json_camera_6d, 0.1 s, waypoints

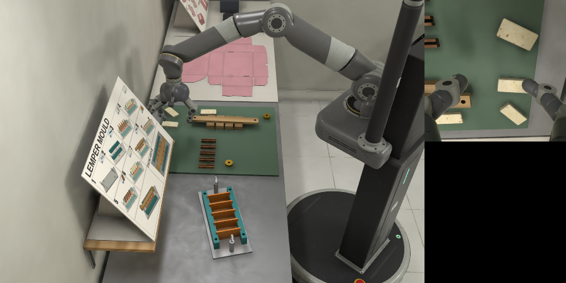R -143 -97 1844, 1 74 68, -99 -9 11, 77, tips 0 -51 176, 30 124 157, 0 49 178, -30 125 157. Base. Camera 1269, -2 -74 -68
{"arm": {"position": [-0.143, -0.097, 1.844], "rotation": [-0.138, 0.670, -0.729, -0.990, -0.088, 0.106], "gripper": 0.077, "thumb": [0.000, -0.051, 0.176], "index": [0.030, 0.124, 0.157], "middle": [0.000, 0.049, 0.178], "ring": [-0.030, 0.125, 0.157]}, "base": [0.000, 0.000, 0.000]}

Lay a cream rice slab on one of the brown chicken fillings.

{"arm": {"position": [-0.173, -0.115, 1.884], "rotation": [-0.124, 0.673, -0.729, -0.992, -0.084, 0.091], "gripper": 0.078, "thumb": [0.000, -0.053, 0.175], "index": [0.030, 0.124, 0.157], "middle": [0.000, 0.049, 0.178], "ring": [-0.030, 0.125, 0.156]}, "base": [0.000, 0.000, 0.000]}
